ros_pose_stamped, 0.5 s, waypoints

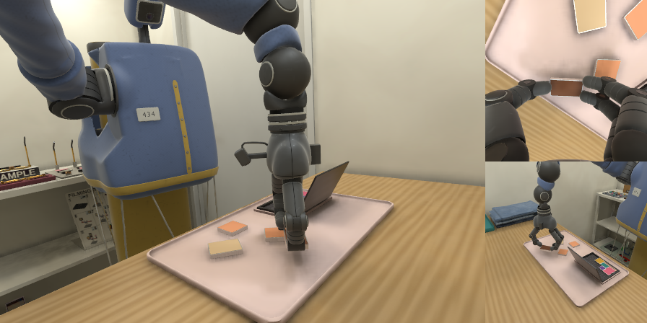R 722 -12 44, -1 0 -100, -78 63 1, 49, tips 0 -36 160, 15 36 161, -15 35 163. Camera 1055 -328 260, -81 55 -18, 57 82 -7
pose: {position: {x: 0.7221, y: -0.0119, z: 0.0439}, orientation: {x: 0.433, y: -0.901, z: -0.003, w: 0.002}}
gripper: {position: 0.0490}
thumb: {thumb_x: 0.0000, thumb_y: -0.0360, thumb_z: 0.1602}
index: {index_x: 0.0152, index_y: 0.0357, index_z: 0.1606}
middle: {middle_x: -0.0152, middle_y: 0.0354, middle_z: 0.1632}

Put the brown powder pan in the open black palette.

pose: {position: {x: 0.6204, y: 0.0566, z: 0.0651}, orientation: {x: 0.332, y: -0.943, z: -0.004, w: 0.004}}
gripper: {position: 0.0340}
thumb: {thumb_x: 0.0000, thumb_y: -0.0280, thumb_z: 0.1573}
index: {index_x: 0.0152, index_y: 0.0267, index_z: 0.1576}
middle: {middle_x: -0.0152, middle_y: 0.0324, middle_z: 0.1631}
